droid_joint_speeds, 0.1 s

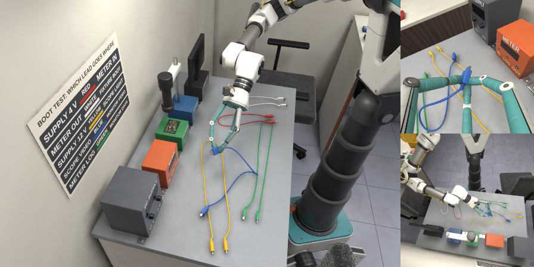R joints 25 56 -55 117 -128 33 -47, 463 -29 910, 47 62 -63, 30 -78 -55, 3, tips 0 -16 198, 4 1 200, -3 1 200. Torso joints 470. Base. Camera 624 592 1635, -12 -69 -71, -99 16 0

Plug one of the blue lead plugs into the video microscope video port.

[-0.22, 0.41, -0.05, -0.10, 0.67, -0.70, -0.01, 0.71, 0.000, 0.000, 0.000, 0.000, 0.000, 0.000, 0.000, 0.000, 0.000, 0.000, 0.000, 0.000, 0.00]
